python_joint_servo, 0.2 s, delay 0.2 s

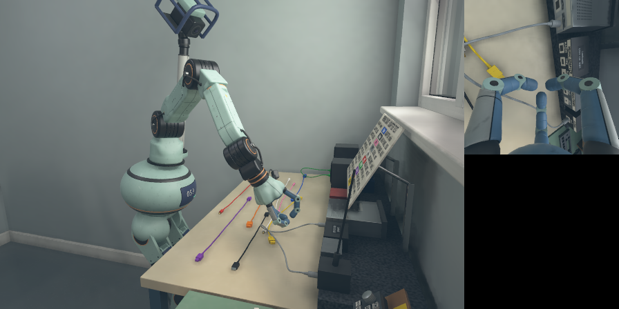R joints 40 47 84 -121 -41 133, 559 -326 95, 53 20 -83, 71 -64 30, 15, tips 0 -16 132, 13 8 133, -14 8 133. Torso joints 286. Base. Camera 692 -1206 487, -32 92 -21, 95 32 -3
arm.servo_j([0.697, 0.826, 1.461, -2.116, -0.710, 2.322])
arm.gripper.move(0.015)
arm.move_thumb(0.000, -0.016, 0.132)
arm.move_index(0.013, 0.008, 0.133)
arm.move_middle(-0.014, 0.008, 0.133)
torso.move(0.286)
base.move(0.000, 0.000, 0.000)

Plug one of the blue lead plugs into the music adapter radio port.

arm.servo_j([0.550, 0.731, 1.597, -2.277, -0.731, 2.264])
arm.move_thumb(0.000, -0.016, 0.133)
